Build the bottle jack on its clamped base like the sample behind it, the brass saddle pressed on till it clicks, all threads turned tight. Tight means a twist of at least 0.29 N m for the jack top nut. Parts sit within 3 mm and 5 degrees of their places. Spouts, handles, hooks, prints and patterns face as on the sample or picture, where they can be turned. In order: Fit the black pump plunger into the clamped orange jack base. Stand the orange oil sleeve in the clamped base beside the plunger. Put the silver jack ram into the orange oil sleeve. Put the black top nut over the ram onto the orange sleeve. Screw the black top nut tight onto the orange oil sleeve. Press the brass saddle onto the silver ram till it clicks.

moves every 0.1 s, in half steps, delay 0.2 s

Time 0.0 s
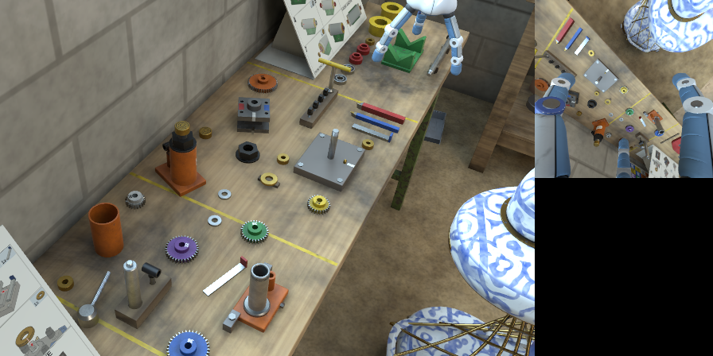C543 R582646494501600501479501402142t500418647i571541647m429541647e654596460

hold
B502502498
B508508494
B517517488
B525525482
B531531477
B537537473
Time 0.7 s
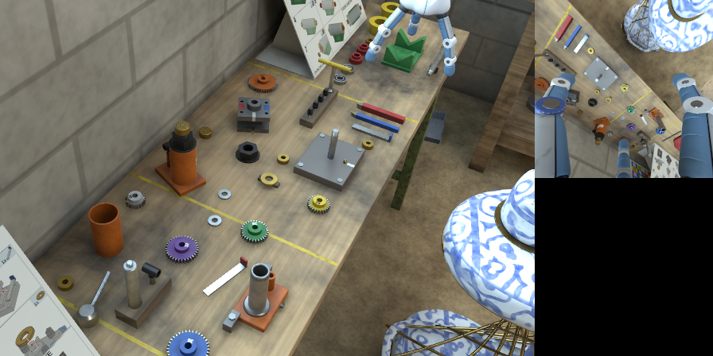C543 R574646491501600501475501403142t500418647i571541647m429541647e647596455

B542541469
B545543467
B546544467
B545544467
B543543468
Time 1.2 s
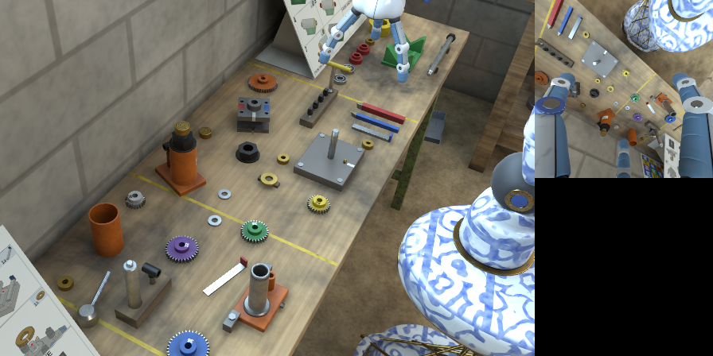C543 R551646486501600501464501407142t500418647i571541647m429541647e619596442

B540539471
B535534474
B528528479
B521522484
B513514490
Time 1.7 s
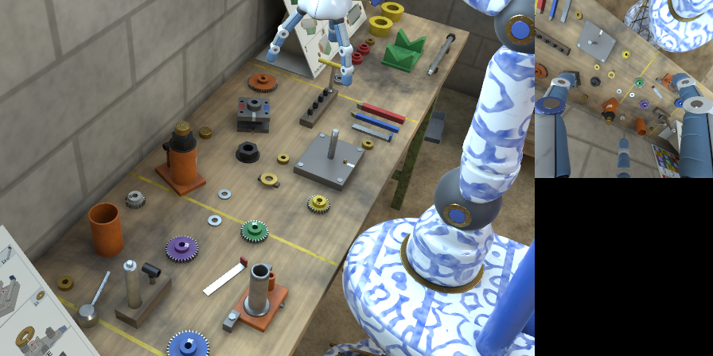C543 R532646484501600500455501411142t500418647i571541647m429541647e594596432

B505505496
hold
hold
hold
hold
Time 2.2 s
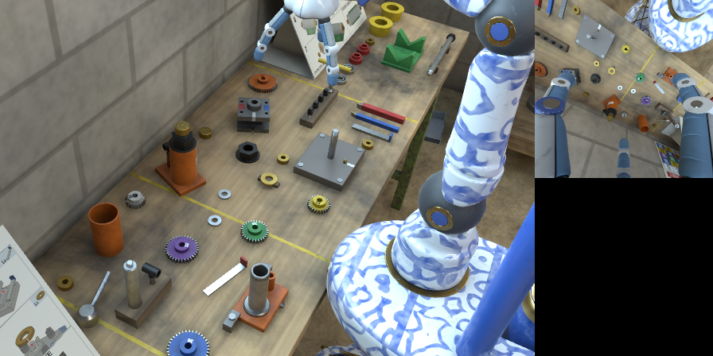C543 R529646484501600500454501411142t500418647i571541647m429541647e589596431

hold
R492506493t500503500i498499500m502499500
R482514484t500508500i493496500m507496500
R467524471498500501500t500512500i490494500m510494500
R454536457t500510500i491495500m509495500
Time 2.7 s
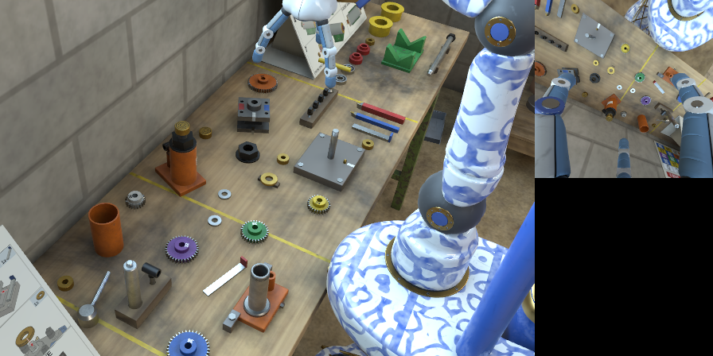C543 R527647482501600501454501411140t500422647i568539647m432539647e589596431

R443544447498500501500t500508500i491495500m509495500
R436548441t500506500i491495500m509495500
R433550440496502502500t500505500i491495500m509495500
R433550440t500506500i491495500m509495500
R433550440497500503500t500507500i491495500m509495500
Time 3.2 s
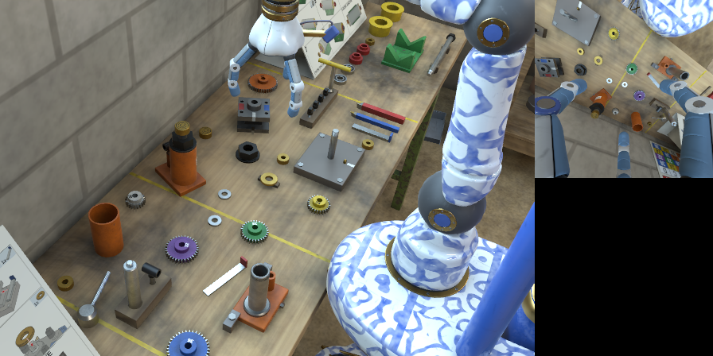C543 R509661466501600499453499412105t500437647i551530647m449530647e583596433

R435550440t500508500i491494500m509495500
R435550440497500503500t500508500i490494500m510494500
R433550440t500508500i490494500m510494500
R433550440t500508500i490494500m510494500
R433550440496500502500t500508500i489494500m511494500
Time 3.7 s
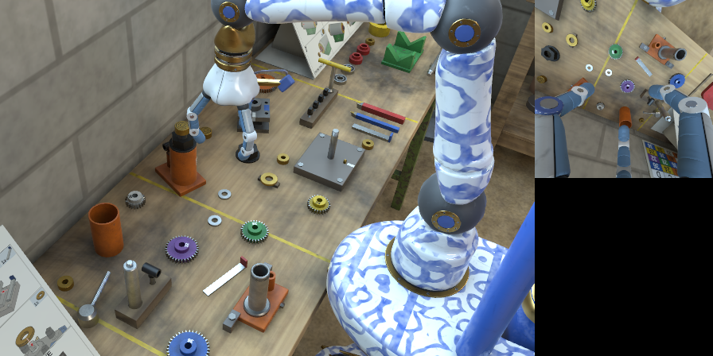C543 R493674451499600497453497412078t500448647i539522647m461522647e571598435

R433550440t500510500i490495500m510494500
R434550442497502503500t500512499i495497499m505497499
R433550440t500513499i497498499m503498499
R434550442497500503500t500504499i493496498m507496498
R437558445t500514495i478487490m522487490
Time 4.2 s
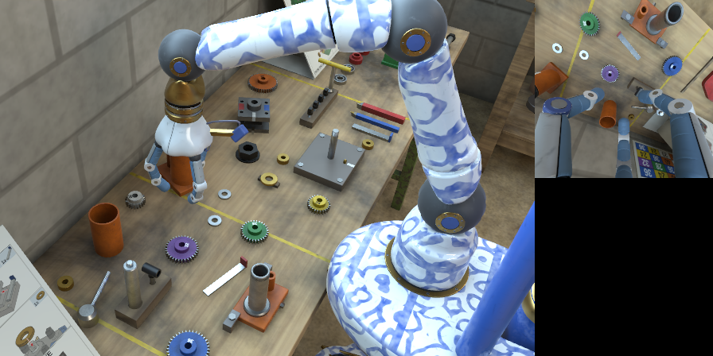C543 R474687435498600496453495412050t500464646i527516646m473516646e554605436

R444566451497500503500t500503500i500500501m500500501
R457576465t500509499i494496498m506496498
R472582478t500497503i511507505m489507505
R484570490i508505502m492505502
R495552498
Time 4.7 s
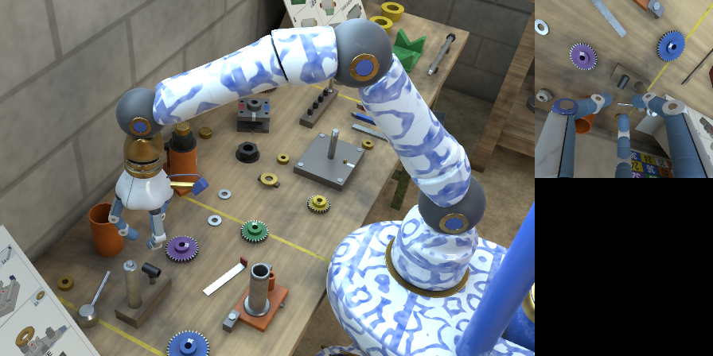C543 R461707423497600494453494412029t500474645i518510644m482510644e538615434

R501532502
R501518502
hold
R500502500
hold
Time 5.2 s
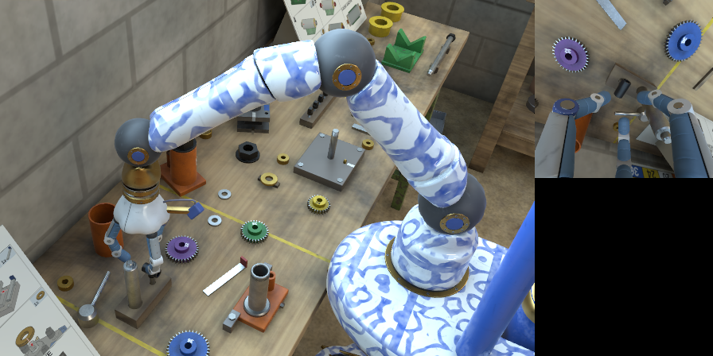C543 R460716422497600494453493412044t500470647i526515646m474515646e535618434

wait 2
R507506501
R512516501
R514530502
R514542502
R509546500500498500500
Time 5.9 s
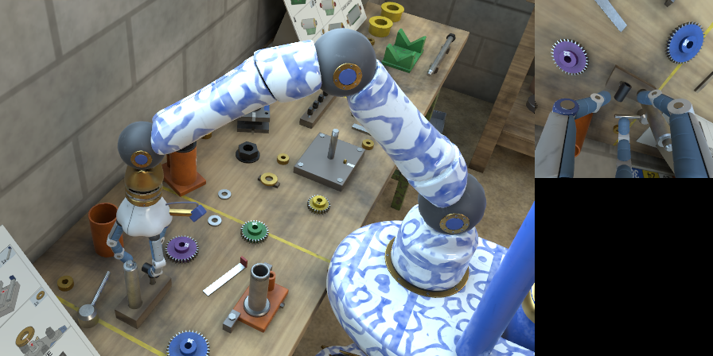C543 R462718423496600494453493412044t500470647i526515646m474515646e535618434

R503542501t500503500i498499500m502499500
R500530500t500506500i496498500m504498500
R502518499m504498500
R500508500t500506500i496498500m504498500
R500502500t500506500i496498500m504498500
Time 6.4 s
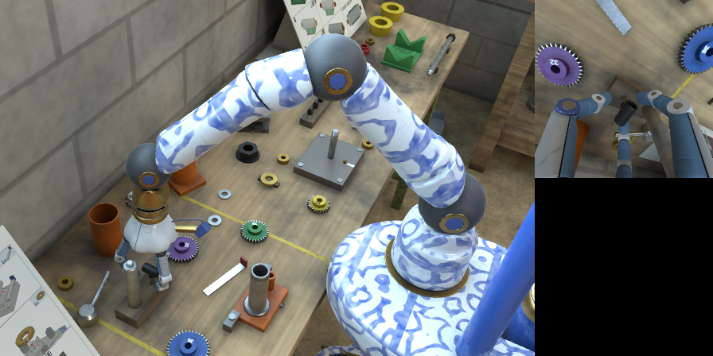C543 R463729423497600494454493411036t500475647i523514646m477514646e532621435

Rt500506500i496498500m504498500
Rt500506500i496497500m504497500
Rt500506500i496497500m504497500
Rt500506500i496497500m504497500
Rt500506500i496498500m504498500
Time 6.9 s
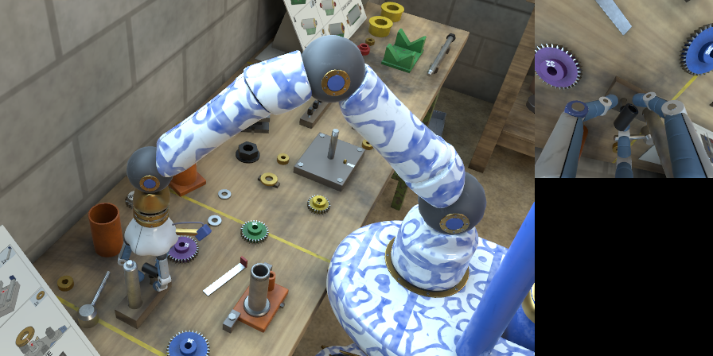C543 R463729423497600494454493411023t500483647i518511646m482511646e532621435

Ri496498500m504498500
Ri496498500m504498500
Ri496498500m504498500
Ri496497500m504497500
Rt500503499i498499499m502499499
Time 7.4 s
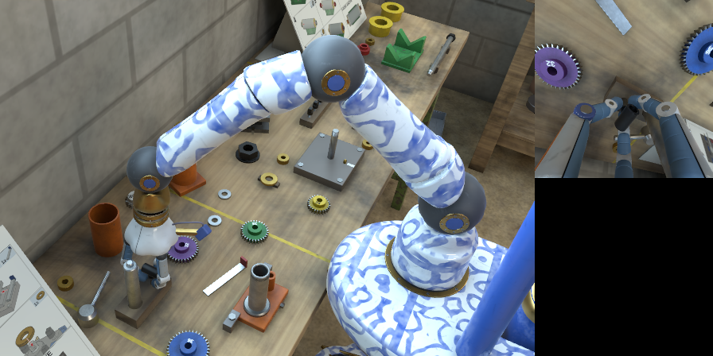C543 R463729423497600494454493411011t500490647i513507647m487507647e532621435

Rt500508496i492496495m508495495
Rt500513493i487493491m513493491
R500496500t500513493i486491491m514492491
R500486500t500513493
R500470500
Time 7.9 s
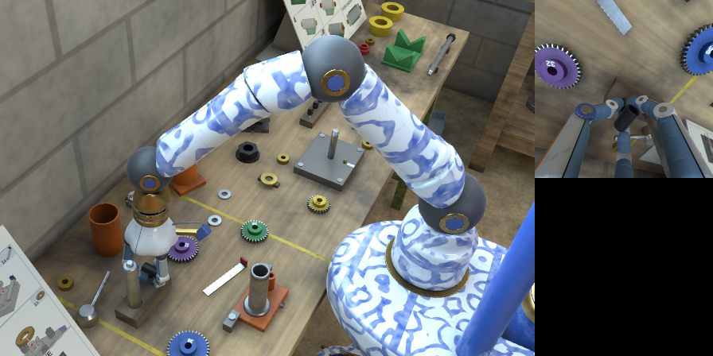C543 R463729423497600494454493411005t500492646i510506645m490506645e532621435

R500446500
R502424499m513492492
R511406499
R525402502
R552418503
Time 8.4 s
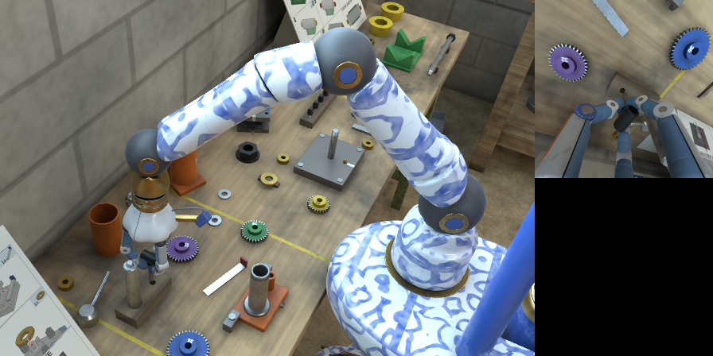C543 R464715423496600494454493412005t500492646i510506645m490506645e539614434

R579442504
R597462504497500499500
R604478505
R605486504
R605488504
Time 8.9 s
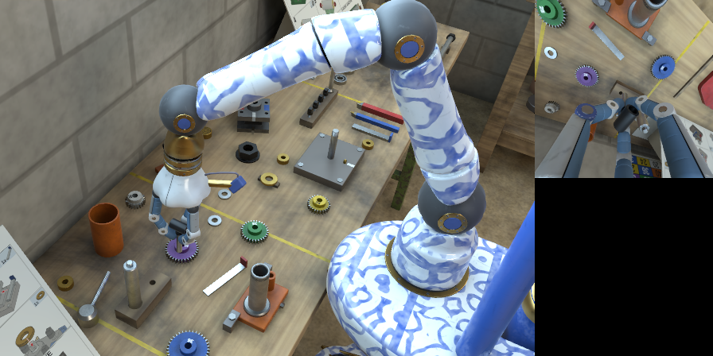C543 R483698423496600493454492412005t500492646i510506645m490506645e562601433

R606488506
R604492505499500498500
R590504505
R572520504
R543548502
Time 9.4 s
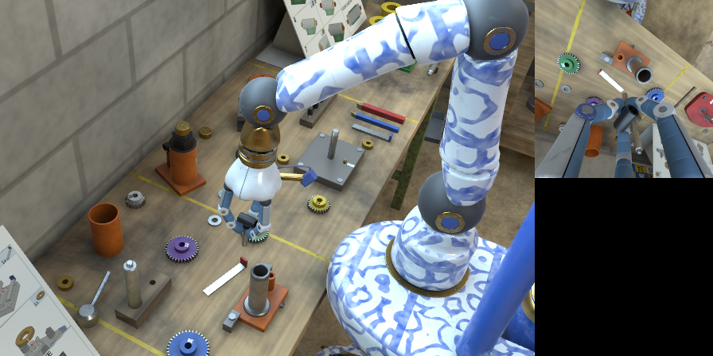C543 R511696424495600492454491412004t500492646i510506645m490506645e588596427

R518568501
R504566500
R503552501500502500500
R503534501
R500520500
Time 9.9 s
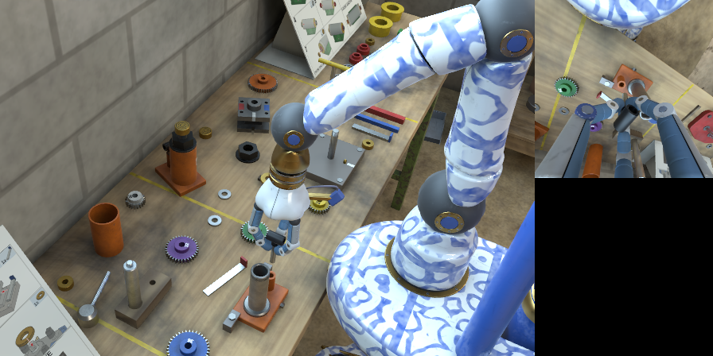C543 R519711425496600492453491412004t500492646i510506645m490506645e583596428

R500508500
hold
hold
hold
hold
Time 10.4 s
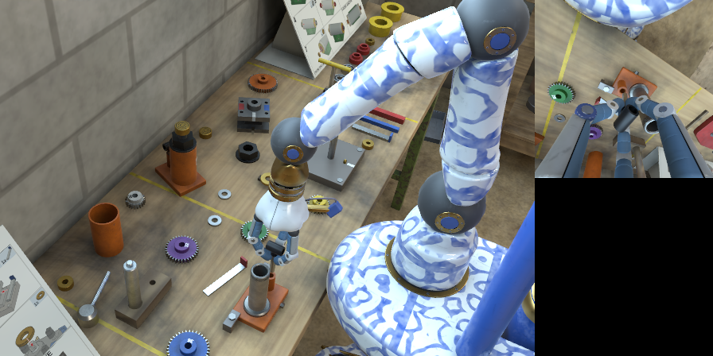C543 R519714425496600492453491412004t500492646i510506645m490506645e581596429

R500504500504498498500
R497508499508496498500
R497512497510496498500
R498516496510496498500
R499518498
R500518500502500499500m513491491
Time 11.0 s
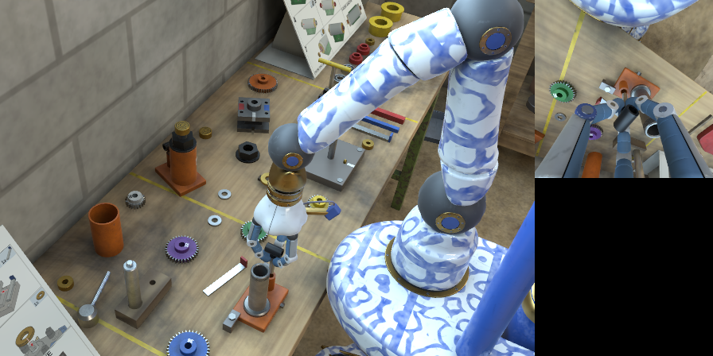C543 R519717424498600499456498410004t500492646i510506645m490506645e577597429

R501524502
R500530500
R500532500
R500530500
R502522499
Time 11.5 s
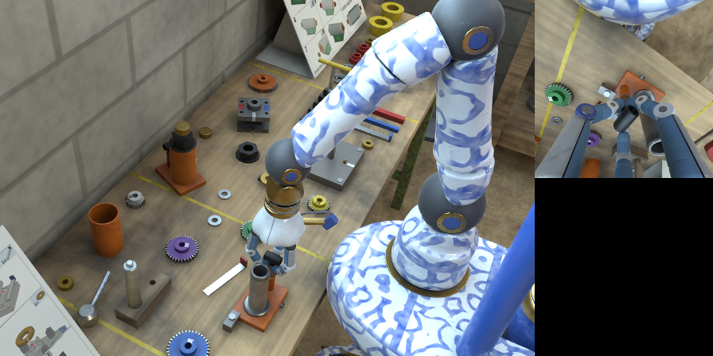C543 R519722424498600499456499410004t500492646i510506645m490505645e571598430

hold
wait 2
R500500500t500506497i494496497m507496497
R500498500t500499500i499500500m501500500
R499498498i501500500m499500500
Rt500499500i501501500m499501500
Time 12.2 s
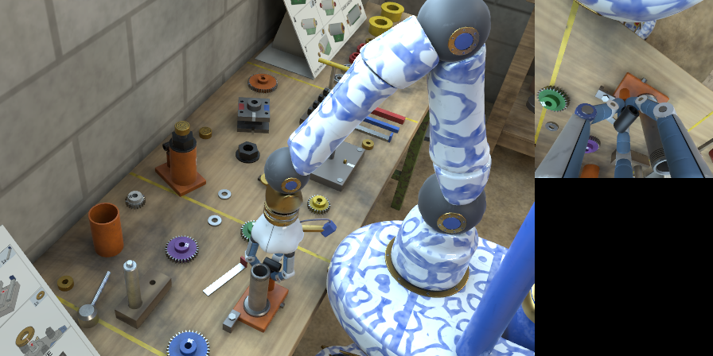C543 R519725424498600499456499410006t500491646i510506646m489505646e570599431

R498500496t500499499i502501499m499501499
Rt500498499m498502499
R498500496t500489499i508505500m492505500
R498498496t500482499i512507501m488507501
R499490498t500486500i509506501m491506501
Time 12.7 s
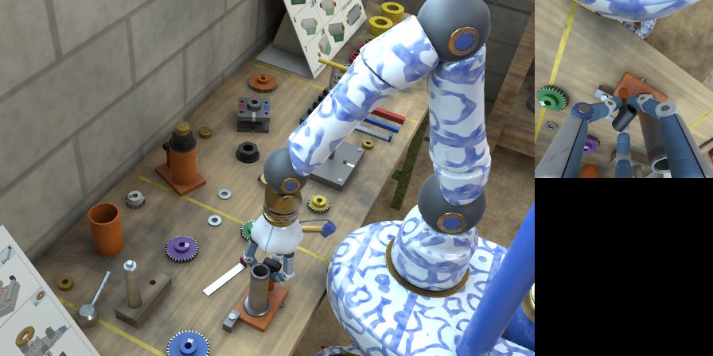C543 R518725424498600499456499410015t500486646i514508645m486508645e569599431

R500482500t500494501i505503501m496503501
R500466500t500500501m499501501
R498456501502502499500i499499501m501500501
R497460499501504497500t500506500i494496500m506497500
R499472498t500511500i490494500m510494500
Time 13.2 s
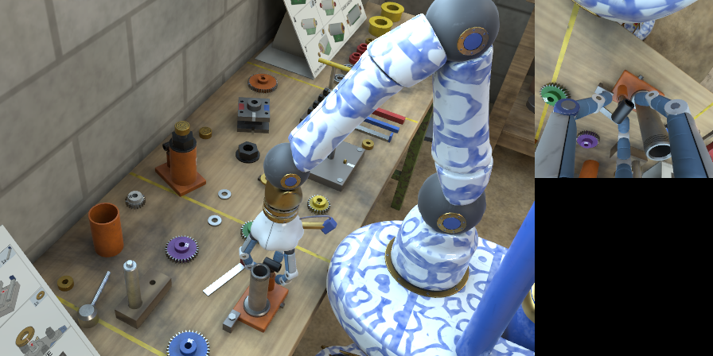C543 R518718423498600500455499411037t500473646i523513647m477513647e575597429

R497482499499502498500t500512500i493496500
R497490499t500510496i487493494m513492494
R500496500t500501500i498499500m502499500
R500498500t500505498i493496497m507496497
R500500500t500515492i482490488m518490488
